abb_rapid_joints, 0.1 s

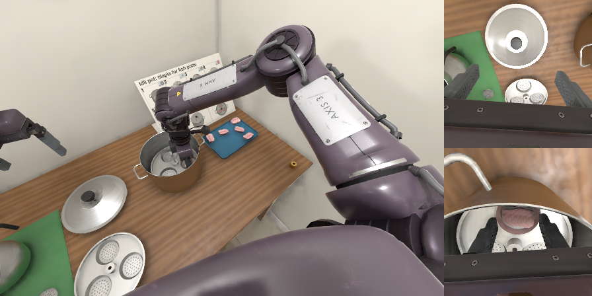R joints 104 6 -126 79 -59 20 75, 530 -33 69, 0 0 -100, -100 2 0, 59. L joints 143 40 -144 92 -75 37 128, 516 323 282, 0 0 -100, 0 -100 0, 110. Torso joints 769. Base. Camera 128 -25 623, 58 -22 -79, -36 -93 0
T_ROB_R: MoveAbsJ [104.2,6.4,-125.6,78.7,-58.6,20.1,74.7], vmax, fine, tool0;
T_ROB_R: g_MoveTo 59.5;
T_ROB_L: MoveAbsJ [142.9,40.1,-143.8,91.8,-74.6,37.0,128.2], vmax, fine, tool0;
T_ROB_L: g_MoveTo 110.0;
Set_torso [769.1];
Set_base [0.0,0.0,0.0];

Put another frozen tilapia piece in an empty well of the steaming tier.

T_ROB_R: MoveAbsJ [109.1,7.3,-124.7,81.3,-60.5,23.2,75.5], vmax, fine, tool0;
T_ROB_L: MoveAbsJ [142.9,40.2,-143.8,92.0,-74.5,36.9,128.3], vmax, fine, tool0;
Set_torso [770.2];
Set_base [-0.1,0.0,0.0];
